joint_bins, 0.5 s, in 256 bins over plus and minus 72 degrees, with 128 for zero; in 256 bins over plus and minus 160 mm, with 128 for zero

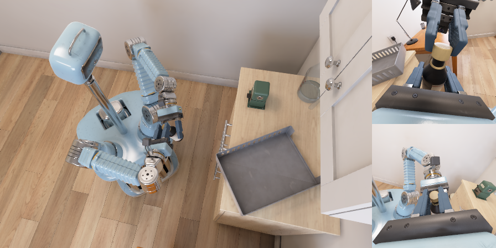R joints -43 32 -8 61 64 105 69, 313 151 1008, -73 63 -26, 50 76 42, 24. L joints 4 -47 12 131 29 32 112, 339 173 935, 87 -39 -31, -49 -77 -41, 49. Torso joints 242. Camera 712 43 1895, -37 19 -91, 54 84 -4

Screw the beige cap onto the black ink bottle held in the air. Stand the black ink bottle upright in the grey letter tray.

123 126 124 124 116 124 131 47 128 128 128 128 128 128 128 117 128
